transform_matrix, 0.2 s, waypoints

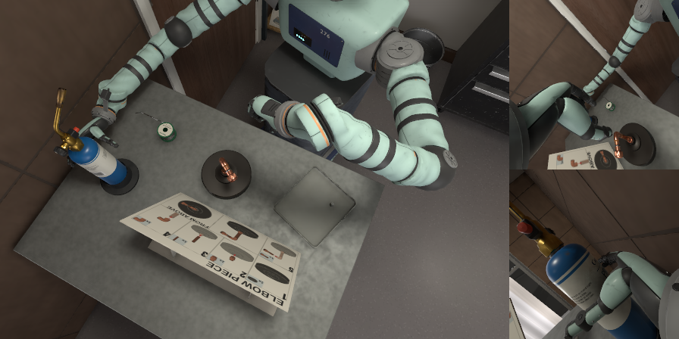R 758 -227 179, 40 91 0, 91 -40 0, 81, tips 13 -24 95, 18 101 97, 3 101 98. L 443 104 363, 1 -17 -99, -8 98 -17, 30, tips 13 -10 105, 13 -68 105, 5 -36 62. Base. Camera 689 314 979, -23 -22 -95, -68 74 -1
right matrix: -0.001 0.915 0.405 0.758 0.001 -0.405 0.915 -0.227 1.000 0.002 -0.001 0.179; gripper: 0.081; thumb: 0.013 -0.024 0.095; index: 0.018 0.101 0.097; middle: 0.003 0.101 0.098
left matrix: -0.996 -0.084 0.014 0.443 -0.086 0.982 -0.170 0.104 0.000 -0.170 -0.985 0.363; gripper: 0.030; thumb: 0.013 -0.010 0.105; index: 0.013 -0.068 0.105; middle: 0.005 -0.036 0.062
base: 0.000 0.000 0.000

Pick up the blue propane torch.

right matrix: 0.000 0.944 0.331 0.762 0.001 -0.331 0.944 -0.221 1.000 0.001 -0.001 0.179; thumb: 0.013 -0.023 0.097; index: 0.018 0.102 0.097; middle: 0.003 0.103 0.098
left matrix: -0.996 -0.084 0.013 0.443 -0.085 0.982 -0.170 0.104 0.001 -0.171 -0.985 0.363; gripper: 0.031; middle: 0.005 -0.037 0.062
